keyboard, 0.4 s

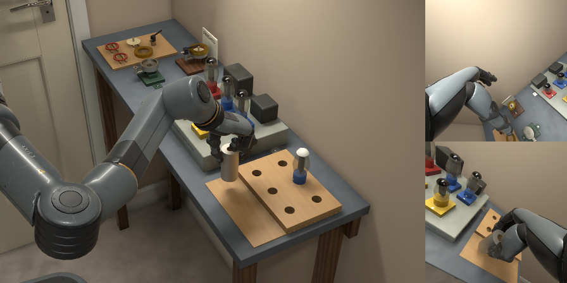R 38 809 959, -1 100 0, 89 1 46, 30, tips 16 23 123, 26 69 125, 6 70 124, -13 42 57. L -117 500 1395, 0 100 0, -93 0 -37, 96, tips 17 13 122, 29 -106 123, 6 -107 125, -18 -107 121. Camera 898, 0 63 78, 100 0 0

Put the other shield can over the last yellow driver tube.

R> a18 r48 w51 q2 x15
